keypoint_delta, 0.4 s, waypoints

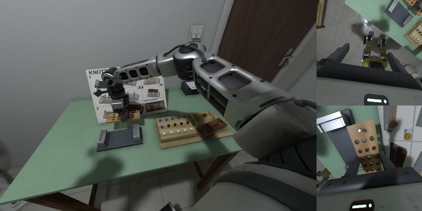R -179 381 389, -1 100 0, -19 0 98, 58. L -270 64 60, 0 100 0, 86 0 52, 110. Base. Head -31 39. Camera 471, 0 63 78, 100 0 0

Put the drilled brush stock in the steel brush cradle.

R496503457500499511502499491 L500500500 B499500500
